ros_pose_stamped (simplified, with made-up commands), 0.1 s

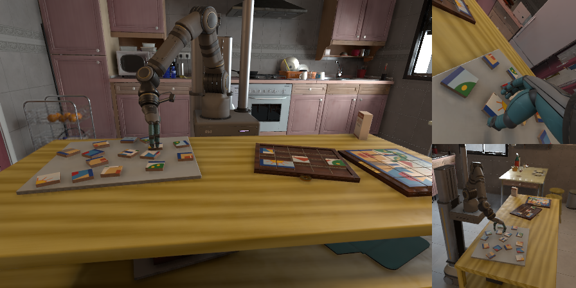R 409 -235 853, 1 0 -100, 99 11 1, 51, tips 12 7 105, 18 71 105, 3 71 105. Base. Camera 1129 -132 1095, -94 12 -33, 12 99 2
pose: {position: {x: 0.4093, y: -0.2346, z: 0.8527}, orientation: {x: 0.668, y: 0.744, z: 0.005, w: 0.003}}
gripper: {position: 0.0511}
thumb: {thumb_x: 0.0123, thumb_y: 0.0072, thumb_z: 0.1047}
index: {index_x: 0.0178, index_y: 0.0707, index_z: 0.1054}
middle: {middle_x: 0.0032, middle_y: 0.0711, middle_z: 0.1052}
base: {forward: 0.0000, left: 0.0000, turn_left: 0.000}

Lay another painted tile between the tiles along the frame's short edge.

pose: {position: {x: 0.4090, y: -0.2345, z: 0.8425}, orientation: {x: 0.668, y: 0.744, z: 0.005, w: 0.003}}
thumb: {thumb_x: 0.0123, thumb_y: 0.0074, thumb_z: 0.1047}
index: {index_x: 0.0178, index_y: 0.0709, index_z: 0.1054}
middle: {middle_x: 0.0032, middle_y: 0.0713, middle_z: 0.1052}
base: {forward: 0.0000, left: 0.0001, turn_left: 0.000}
